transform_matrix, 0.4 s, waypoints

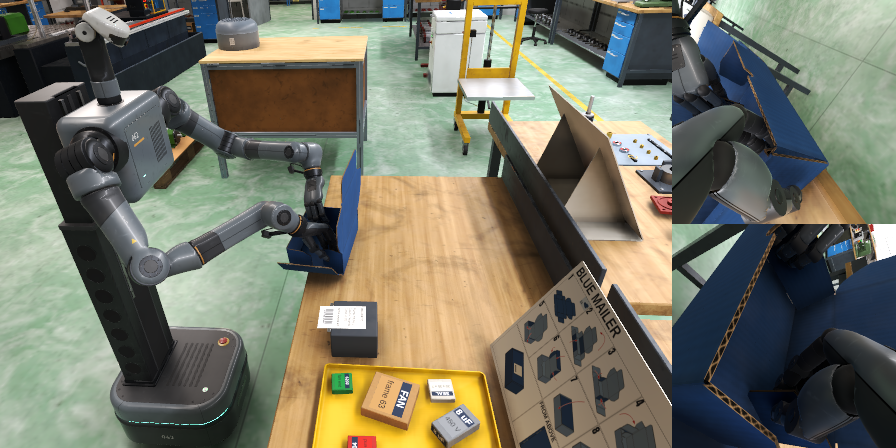R 625 -73 43, 46 -23 -86, 43 90 -1, 0, tips 15 40 122, 24 54 124, 6 52 124, -13 51 120. L 578 161 41, 32 6 -95, 9 99 10, 33, tips 18 -33 123, 27 -83 125, 6 -82 125, -16 -81 121. Base. Camera 763 -1159 843, -8 84 -53, 100 8 -4
right matrix: -0.773 0.434 0.463 0.625 0.367 0.901 -0.231 -0.073 -0.517 -0.008 -0.856 0.043; gripper: 0.000; thumb: 0.015 0.040 0.122; index: 0.024 0.054 0.124; middle: 0.006 0.052 0.124; ring: -0.013 0.051 0.120
left matrix: -0.945 0.090 0.316 0.578 0.116 0.991 0.064 0.161 -0.307 0.097 -0.947 0.041; gripper: 0.033; thumb: 0.018 -0.033 0.123; index: 0.027 -0.083 0.125; middle: 0.006 -0.082 0.125; ring: -0.016 -0.081 0.121
base: 0.000 0.000 0.000

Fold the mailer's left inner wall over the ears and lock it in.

right matrix: -0.789 0.432 0.437 0.624 0.363 0.902 -0.234 -0.074 -0.495 -0.026 -0.868 0.024; thumb: 0.022 0.072 0.106; index: 0.023 0.036 0.115; middle: 0.006 0.042 0.119; ring: -0.013 0.048 0.119
left matrix: -0.946 0.091 0.312 0.581 0.116 0.991 0.064 0.157 -0.304 0.097 -0.948 0.039; gripper: 0.028; thumb: 0.018 -0.035 0.122; index: 0.027 -0.079 0.124; middle: 0.006 -0.078 0.124; ring: -0.016 -0.080 0.121
